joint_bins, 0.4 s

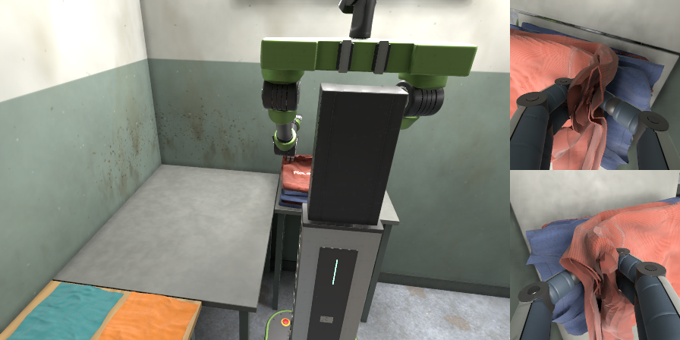R joints -18 39 55 -10 -72 -158, 674 -36 996, -27 -1 -96, -96 5 27, 3, tips 0 -9 144, 12 9 148, -12 11 149. L joints -6 34 64 -7 -75 -168, 673 169 995, -28 0 -96, 96 11 -28, 2, tips 0 5 143, 12 -14 147, -12 -13 149. Torso joints 767. Base. Camera -989 192 1760, 88 10 -46, 12 -99 2

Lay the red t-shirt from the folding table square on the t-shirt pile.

129 140 94 127 151 131 0 128 128 128 128 128 128 128 128 128 129 137 98 129 148 127 0 128 128 128 128 128 128 128 128 128 128 128 128 128
